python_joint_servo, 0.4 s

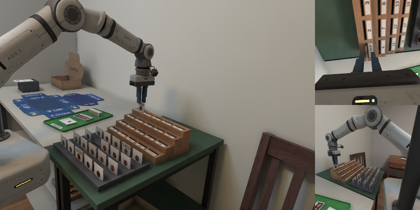R joints -82 46 66 0 68 97, 158 664 966, 0 -1 -100, -26 -96 0, 17. Torso joints 472. Base. Camera 733 -137 1238, -50 82 -28, 84 54 8
arm.servo_j([-1.426, 0.803, 1.152, -0.005, 1.191, 1.693])
arm.gripper.move(0.017)
torso.move(0.472)
base.move(0.000, 0.000, 0.000)

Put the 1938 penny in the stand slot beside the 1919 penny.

arm.servo_j([-1.398, 0.581, 1.472, -0.005, 1.091, 1.657])
